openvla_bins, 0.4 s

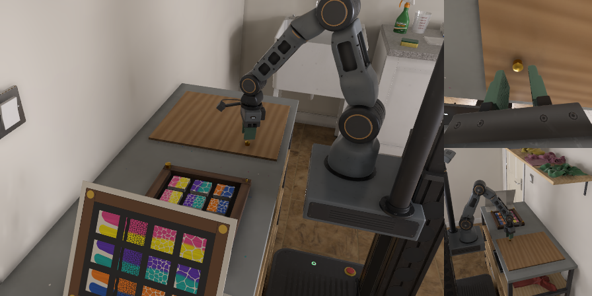R 92 -52 1347, -4 84 54, -10 -54 83, 32. Base. Camera 737, 4 -84 -54

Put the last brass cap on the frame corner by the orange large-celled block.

128 142 137 128 128 128 87 128 128 128
